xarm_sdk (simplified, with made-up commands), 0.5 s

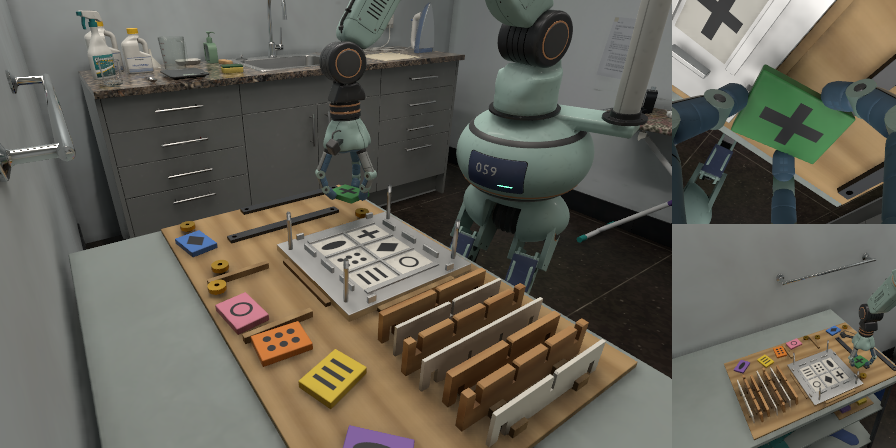R 451 -143 86, 0 9 -100, -7 -99 -9, 58, tips 0 -36 146, 32 18 146, -33 19 146. Base. Camera 1083 412 446, -64 -61 -46, -68 73 -1
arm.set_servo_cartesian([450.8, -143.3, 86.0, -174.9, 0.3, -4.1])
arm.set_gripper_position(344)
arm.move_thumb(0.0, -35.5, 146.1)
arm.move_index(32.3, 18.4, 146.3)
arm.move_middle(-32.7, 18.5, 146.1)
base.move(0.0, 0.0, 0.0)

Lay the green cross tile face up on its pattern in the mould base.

arm.set_servo_cartesian([466.0, -96.8, 85.7, -172.3, 0.4, 42.5])
arm.set_gripper_position(255)
arm.move_thumb(0.0, -29.2, 144.6)
arm.move_index(22.6, 14.1, 144.2)
arm.move_middle(-23.5, 13.8, 143.7)
